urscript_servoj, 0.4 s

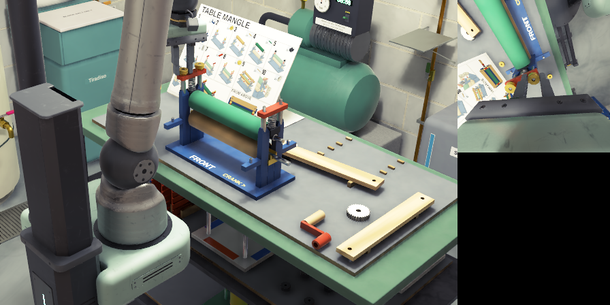R joints 5 10 43 109 -7 64 151, 391 240 239, 0 0 -100, -94 34 0, 25. Torso joints 526. Base. Camera -645 -963 904, 62 61 -50, 71 -70 2
servoj([0.0797, 0.1720, 0.7556, 1.8992, -0.1306, 1.1226, 2.6436])
rq_move(197)
set_torso([0.526])
set_base([0.000, 0.000, 0.0000])

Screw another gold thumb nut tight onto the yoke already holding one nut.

servoj([0.0464, 0.1610, 0.7163, 1.9051, -0.1221, 1.1126, 2.8951])
rq_move(255)
